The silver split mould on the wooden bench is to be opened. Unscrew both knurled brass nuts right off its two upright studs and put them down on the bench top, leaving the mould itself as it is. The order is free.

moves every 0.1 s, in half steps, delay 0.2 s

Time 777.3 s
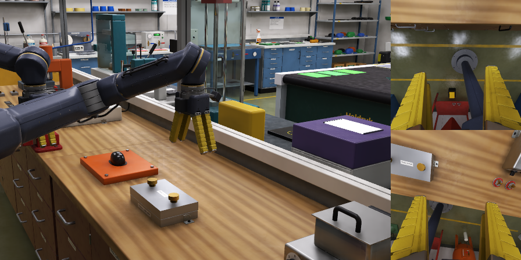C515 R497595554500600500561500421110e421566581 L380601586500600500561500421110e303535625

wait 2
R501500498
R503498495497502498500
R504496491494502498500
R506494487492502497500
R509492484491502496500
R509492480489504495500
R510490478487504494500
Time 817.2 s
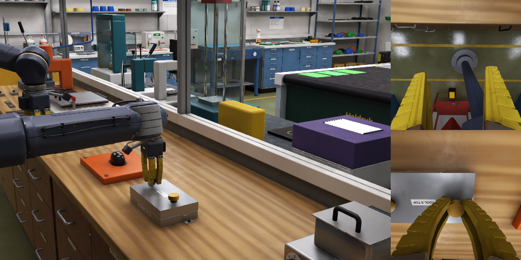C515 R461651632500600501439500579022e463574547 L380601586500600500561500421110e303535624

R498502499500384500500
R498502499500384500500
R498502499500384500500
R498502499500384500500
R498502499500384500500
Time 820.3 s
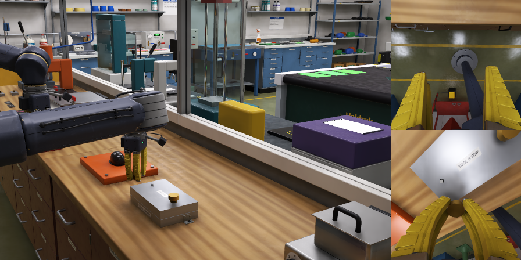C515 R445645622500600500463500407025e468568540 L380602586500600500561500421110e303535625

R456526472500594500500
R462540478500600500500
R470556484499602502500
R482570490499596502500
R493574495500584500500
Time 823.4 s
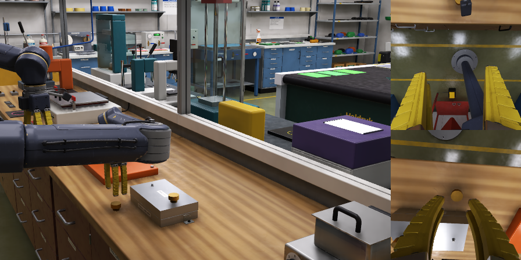C515 R433648613500600501470499595051e471585534 L380601586500600500561500421110e303535624

R576474475500606500500
R588488469500602500500
R597496465500600500500
R599500467498598499500
R599502467498596499500
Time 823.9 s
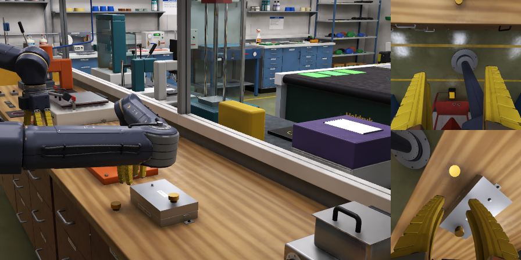C515 R452640606500600500563500578051e477586522 L380601586500600500561500421110e303535625

R591500468500590500500
R582500470500580500500
R564500479498562499500
R545500485500544497500
R523500492501522498500
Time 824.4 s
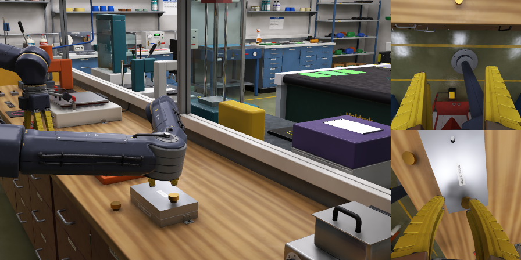C515 R477640598499600500600501506051e480589512 L380601586500600500561500421110e303535625

hold
hold
R499500502498500499500
hold
hold
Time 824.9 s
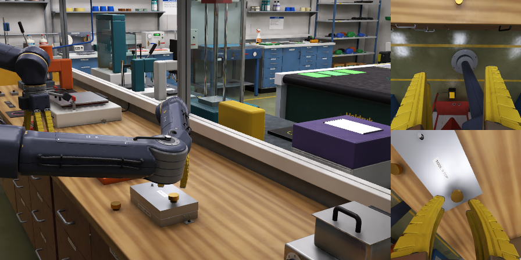C515 R481640596500600500600500491051e480589511 L380602586500600500561500421110e303535624

R500518503
R500538503
R502550504
R503550502
R502542501
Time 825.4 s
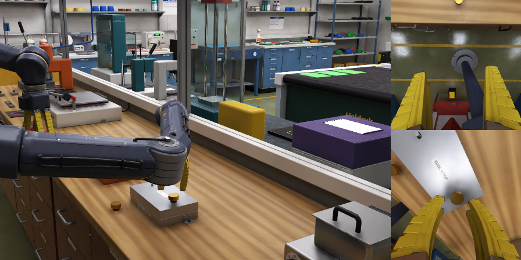C515 R481645597500600499600500491051e479593512 L380602586500600500561500421110e303535624

R502528501
R502514501
hold
hold
R499500502502500501460
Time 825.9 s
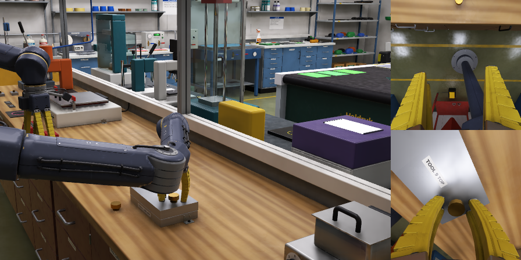C515 R482653597500600499600500491051e479596512 L380601586500600500561500421110e303535624

R500500500502500501460
R500500500500500500460
hold
hold
R500500500500500500460
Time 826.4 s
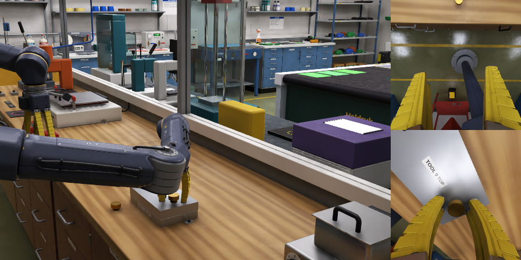C515 R482653598500600500600500491051e479596512 L380601586500600500561500421110e303535624

R500500500500500500464
hold
hold
hold
hold
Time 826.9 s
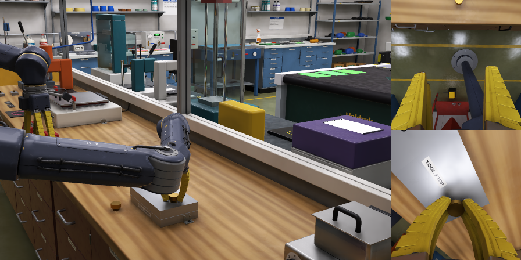C515 R482653598500600500600500491023e479596512 L380601586500600500561500421110e303535624

hold
R498502499500450500500
R498502499500402500500
R498500499500384500500
R498500499500384500500
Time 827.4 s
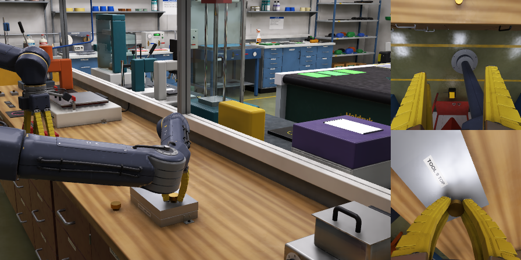C515 R482653598500600500599500515022e479594511 L380601586500600500561500421110e303535624

R498502499500384500500
R498502499500384500500
R498502499500384500500
R497502500500386500500
R498502499500386500500
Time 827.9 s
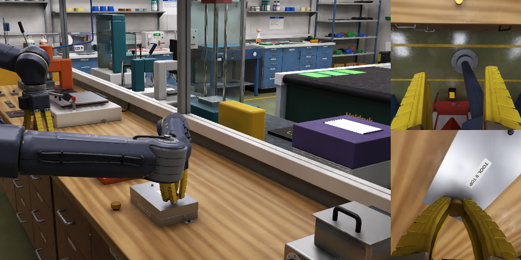C515 R482653598500600501533499594022e480588511 L380601586500600500561500421110e303535624

R498502499500384500500
R498502499500384500500
R498502499500384500500
R498502499500384500500
R498502499500384500500
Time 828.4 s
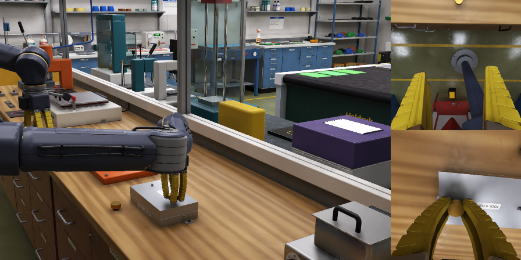C515 R482653598500600500432500574022e481583512 L380601586500600500561500421110e303535624

R498502499500386500500
R498502499500386500500
R498502499500384500500
R498502499500384500500
R498502499498384499500
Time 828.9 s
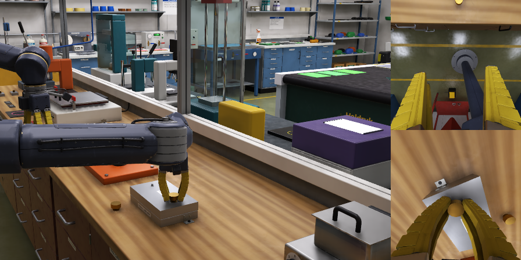C515 R482653598500600501403500475022e481578512 L380601586500600500561500421110e303535624

R498502499498384499500
R498502499500384500500
R498502499500384500500
R498502499500384500500
R498502499500392500500
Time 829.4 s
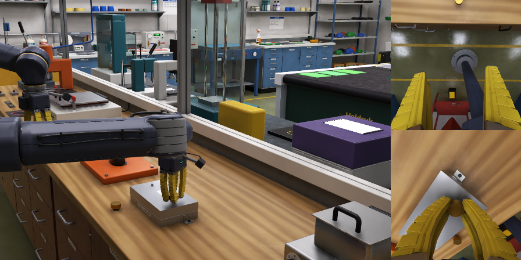C515 R482653598500600500477500403022e481574513 L380601586500600500561500421110e303535624

R498502499500434500500
R498502499500476500500
hold
hold
R498502499500502500522
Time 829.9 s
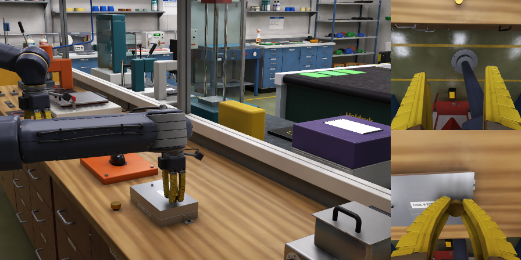C515 R482653598500600500539500408022e481572514 L380601586500600500561500421110e303535624

hold
hold
hold
hold
hold
R500500500500508500500
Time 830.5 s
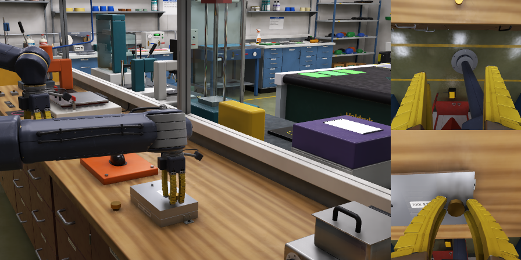C515 R481653598500600500539500408043e481572514 L380601586500600500561500421110e303535624

R500500500500548500500
R500500500500592500500
R502500501500612500500
R502500501500614500500
R500500500500616500500
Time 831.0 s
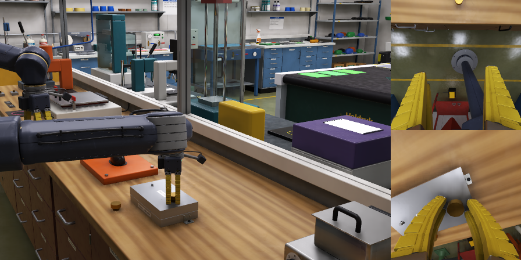C515 R482653598500600500483500401043e481574513 L380601586500600500561500421110e303535624

R500500500500616500500
R499500502500614500500
R500500503500614500500
R500500500500616500500
R500500500500616500500
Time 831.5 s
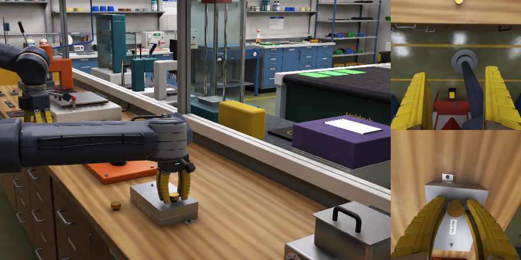C515 R482653598500600500405500469043e481579513 L380601586500600500561500421110e303535624

R500500500500614500500
R500500500500614500500
R500500500500616500500
R500500500500616500500
R500500500500616500500
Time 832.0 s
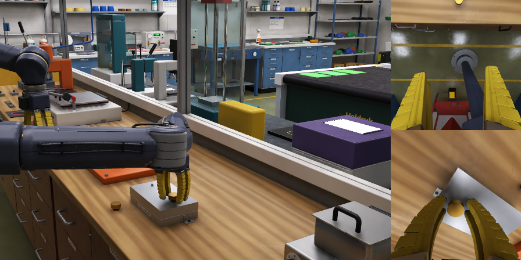C515 R482653598500600500428500569043e481583512 L380601586500600500561500421110e303535624

R500500500500614500500
R500502500498614499500
R499500502498614499500
R497500500500616500500
R500500500500616500500
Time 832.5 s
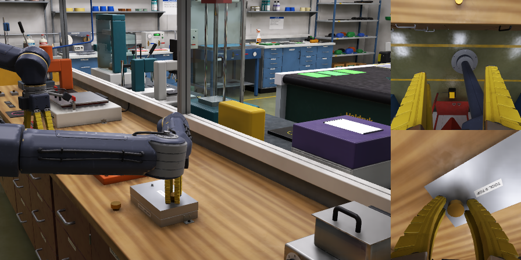C515 R482653598500600500527500596043e480589512 L380601586500600500561500421110e303535624

R501502498500616500500
R500500500500614500500
R500500500500614500500
R500500500498608499460
R500502500498568499460
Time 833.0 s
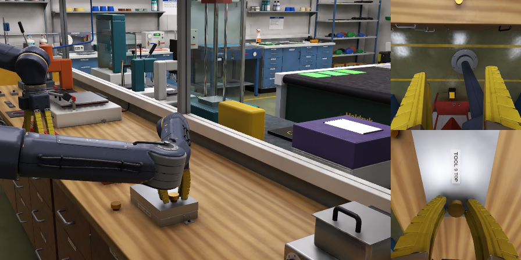C515 R482653598500600500598500521043e479595511 L380601586500600500561500421110e303535624

R500500500500524500460
R500500500500502500460
R500500500500498500468
hold
R500502500500492500500
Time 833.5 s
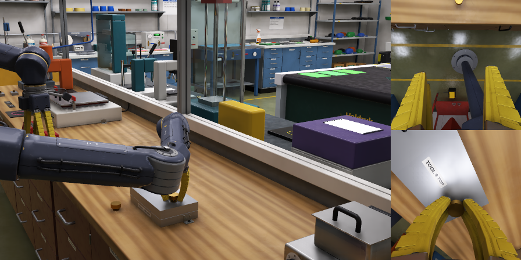C515 R482653598500600500600500491024e479596512 L380601586500600500561500421110e303535624

R500502500500452500500
R500502500500408500500
R499502502500388500500
R499502502500384500500
R500502500500384500500
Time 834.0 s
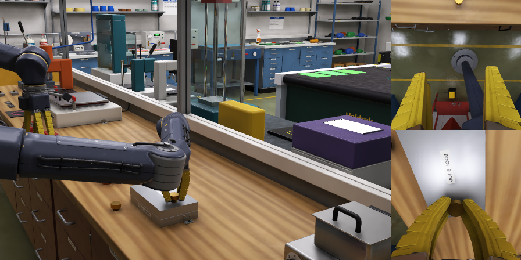C515 R482652598500600500589500545023e479593512 L380601586500600500561500421110e303535624

R500502500500384500500
R500502500500384500500
R499502502500384500500
R499502502500386500500
R499502502500384500500
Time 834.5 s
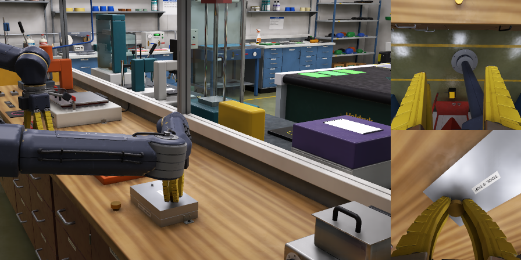C515 R482652598500600500501500600023e480587512 L380601586500600500561500421110e303535624

R499502502500384500500
R499502502500384500500
R499502502500384500500
R499502502499384502500
R499502502499386502500
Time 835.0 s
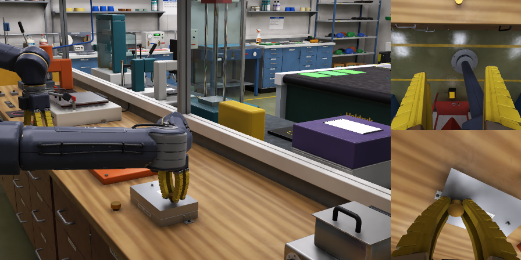C515 R482652598501600500412500548022e481582512 L380601586500600500561500421110e303535624

R499502502500386500500
R499502502500384500500
R499502502500384500500
R499502502500384500500
R499502502500384500500
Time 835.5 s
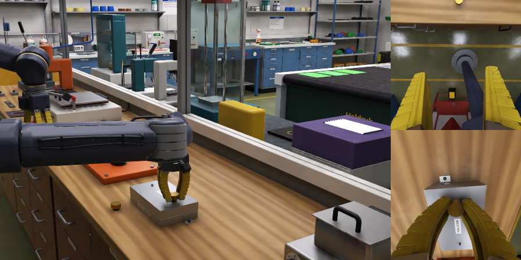C515 R482652598500600500416500445022e481577513 L380601586500600500561500421110e303535624

R499502502500384500500
R499502502500386500500
R499502502500384500500
R499502502500392500500
R499504502498432499500
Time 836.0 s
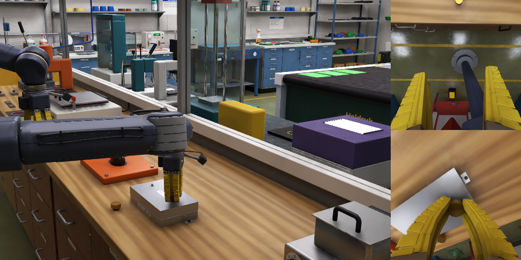C515 R482652598500600500509500400022e481573514 L380601586500600500561500421110e303535624

hold
R499504502500496500500
hold
hold
R499504502500502500521
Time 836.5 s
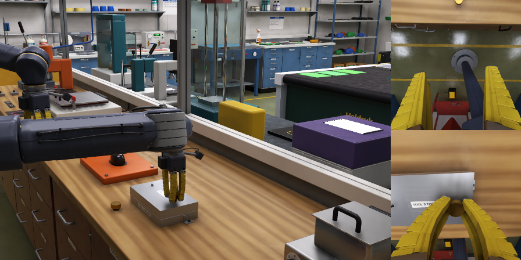C515 R482652598500600500539500408022e481572514 L380601586500600500561500421110e303535624

hold
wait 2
R500500500
hold
R501500498500508500500 L500500500
R501500498500548500500
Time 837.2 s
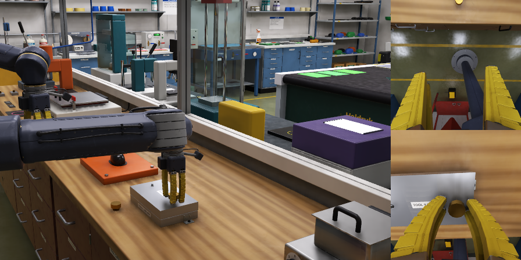C515 R482652598500600500538500408043e481572514 L380601586500600500561500421110e303535624

R500500500500592500500
R500500500500612500500
R500500500500614500500
R500500500500614500500
R500500500500616500500
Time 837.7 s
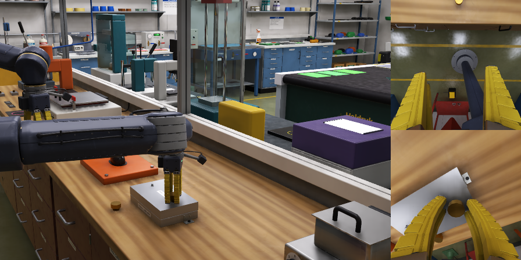C515 R482652598500600500472500404043e481575513 L380601586500600500561500421110e303535624

R500500500500616500500
R500500500500616500500
R499500502500614500500
R500500500500614500500
R500500500500616500500
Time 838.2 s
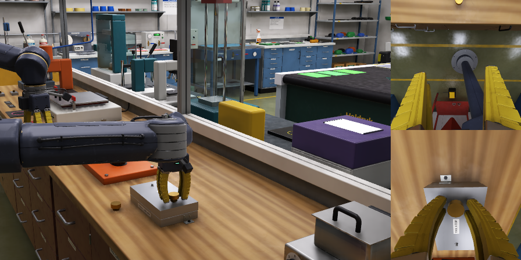C515 R482652598500600500402500479043e481579513 L380601586500600500561500421110e303535625

R500500500500616500500
R499500502500616500500
R500500500500614500500
R500500500498614499500
R500500500498616499500
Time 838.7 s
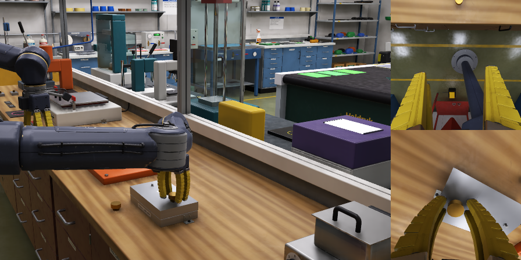C515 R482652598499600500436499577043e481584512 L380601586500600500561500421110e303535625

R499502502500616500500
R500502500500614500500
R500500500500614500500
R500500500500616500500
R500500500498616499500
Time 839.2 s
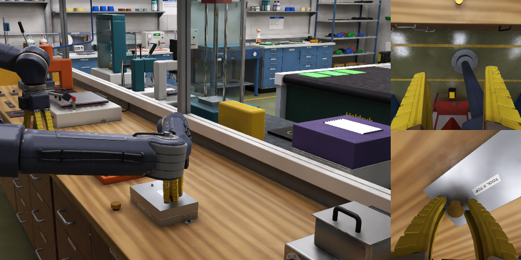C515 R482652598500600500537500593043e480590512 L380601586500600500561500421110e303535625

R500500500498614499500
R500500500500614500500
R501502498500608500460
R500500500500568500460
R499500502500524500460
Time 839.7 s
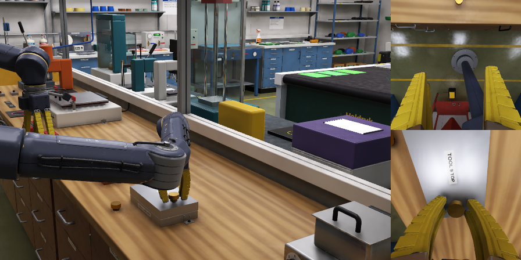C515 R482652598500600500599500511043e479596512 L380601586500600500561500421110e303535625

hold
R500500500500500500467
hold
R500502500500490500500
R500502500500450500500
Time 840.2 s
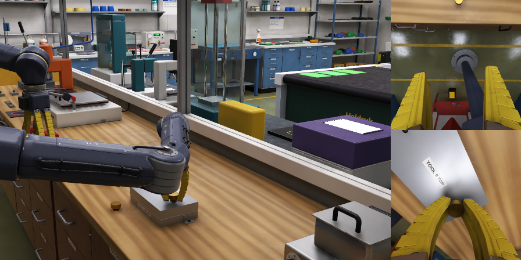C515 R482652598500600500600500491024e479596512 L380601586500600500561500421110e303535624

R500502500500408500500
R500502500500388500500
R500502500500386500500
R500502500500384500500
R500502500501384498500
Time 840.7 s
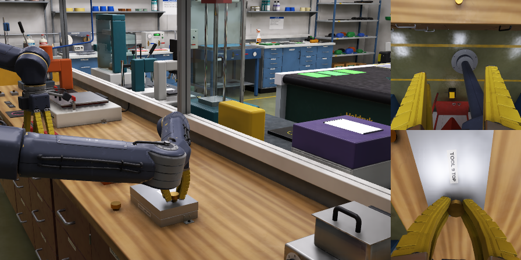C515 R482652598500600500584500555023e480591512 L380601586500600500561500421110e303535624

R499502502501386498500
R499502502500384500500
R499502502500384500500
R499502502502386501500
R499502502500384503500
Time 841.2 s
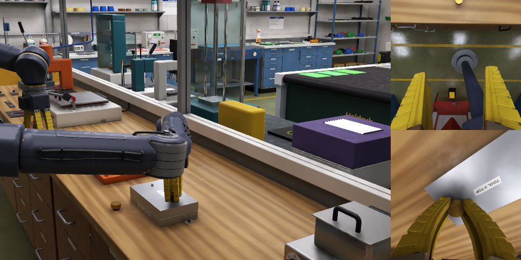C515 R482652598501600500491500600022e481586512 L380601586500600500561500421110e303535624

R499502502500384500500
R499502502500384500500
R499502502500384500500
R499502502500384500500
R499502502500384500500
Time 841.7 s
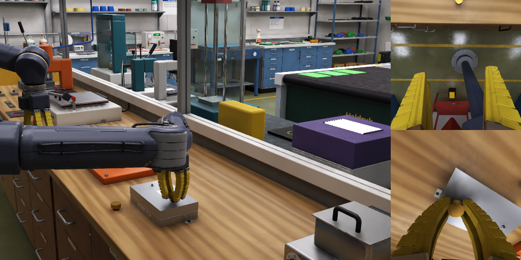C515 R482652598500600500408500538022e481581512 L380601586500600500561500421110e303535624

R499502502499384502500
R499502502499384502500
R499502502500386500500
R499502502500386500500
R499502502500384500500
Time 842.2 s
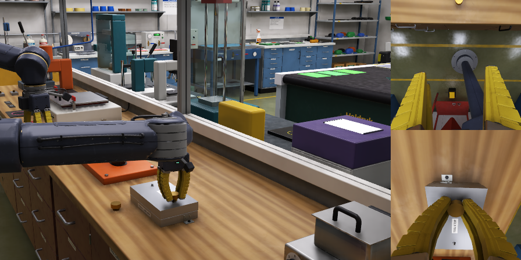C515 R482652598500600500423500436022e481576513 L380601586500600500561500421110e303535624

R499502502500384500500
R499502502498384499500
R499504502498392499500
R499504502500432500500
hold
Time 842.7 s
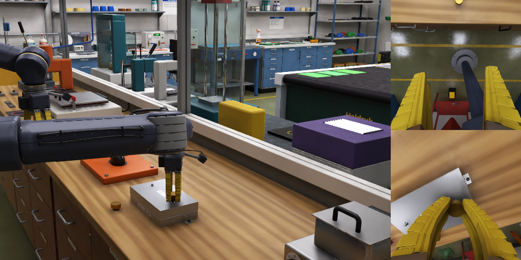C515 R482652598500600500520500402022e481572514 L380601586500600500561500421110e303535624

hold
hold
R499504502500500500521
hold
hold
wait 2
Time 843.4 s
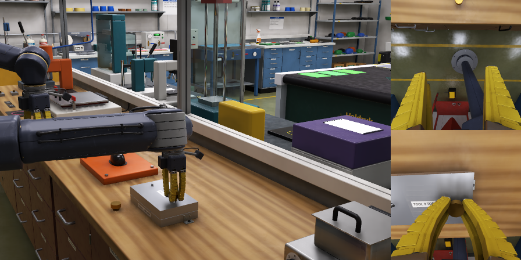C515 R482652598500600500539500408024e481572514 L380601586500600500561500421110e303535624

hold
R501498498500526500500
R500500500500572500500
R500500500500606500500
R500500500500616500500
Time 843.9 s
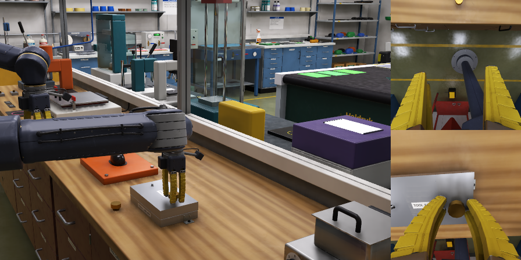C515 R482652598500600500525500403043e481573514 L380601586500600500561500421110e303535624

R500500500500614500500
R500500500500614500500
R500498500500614500500
R500500500500616500500
R500502500500616500500
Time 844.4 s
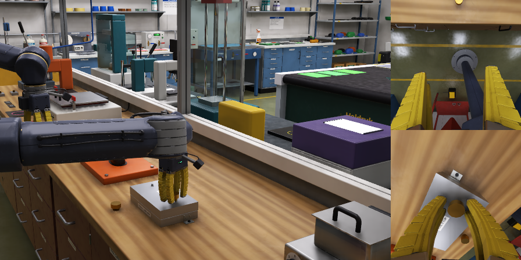C515 R482652598500600500427500432043e481577513 L380601586500600500561500421110e303535624

R500500500500616500500
R500500500500616500500
R499500502500614500500
R499500502500614500500
R500500500500616500500
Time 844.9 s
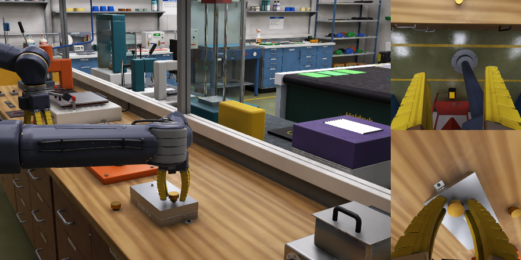C515 R482652598500600500406500533043e481582512 L380601586500600500561500421110e303535624

R500500500500616500500
R500502500500614500500
R500500500500614500500
R498500499498616499500
R500500500498616499500
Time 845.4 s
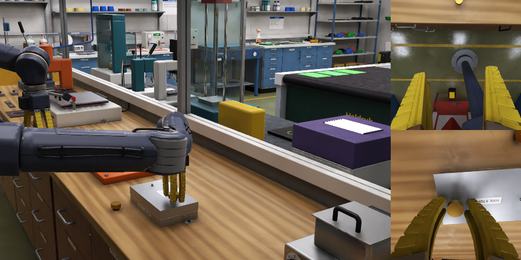C515 R482652598500600500484500599043e480587512 L380601586500600500561500421110e303535625

R500502500500616500500
R500502500500616500500
R500500500500616500500
R500500500500614500500
R500500500500614500500
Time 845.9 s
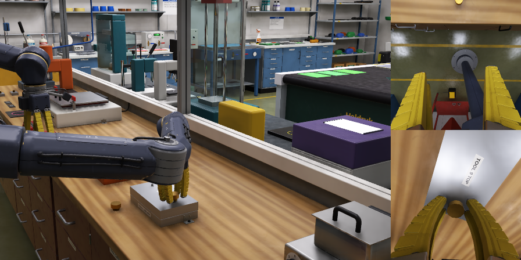C515 R482652598500600500580500560043e479593512 L380601586500600500561500421110e303535624

R500500500500588500460
R500502500500542500460
R500500500500512500460
R500500500500502500460
hold
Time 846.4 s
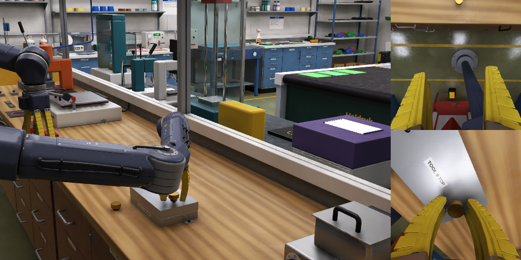C515 R482652598500600500600500491037e479597512 L380601586500600500561500421110e303535624

R500500500500498500500
hold
hold
R499502502500474500500
R499502502500428500500
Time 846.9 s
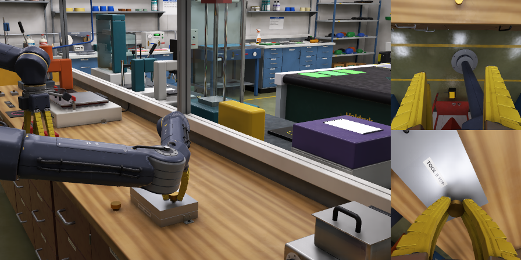C515 R482652598500600500600500491023e479596512 L380601586500600500561500421110e303535624

R499502502500396500500
R500502500500384500500
R500502500500384500500
R499502502501384498500
R499502502500384500500
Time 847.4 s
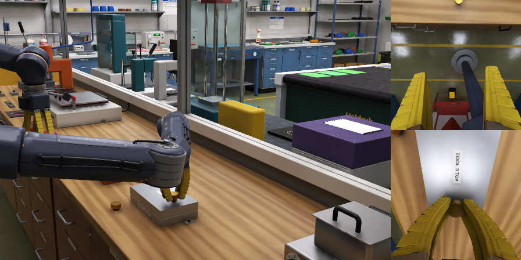C515 R482652598500600500577500564022e480591512 L380601586500600500561500421110e303535624

R500502503500384500500
R500502503502384501500
R500502503502382501500
R500502503500384500500
R500502503500384500500
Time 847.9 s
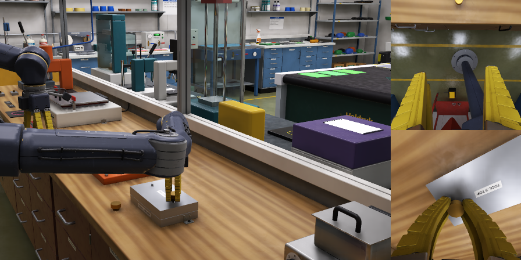C515 R482652598500600500480500598022e481585512 L380601586500600500561500421110e303534624

R500502503502384501500
R500502503502384501500
R500502503500384500500
R500502503500384500500
R499502504500384500500
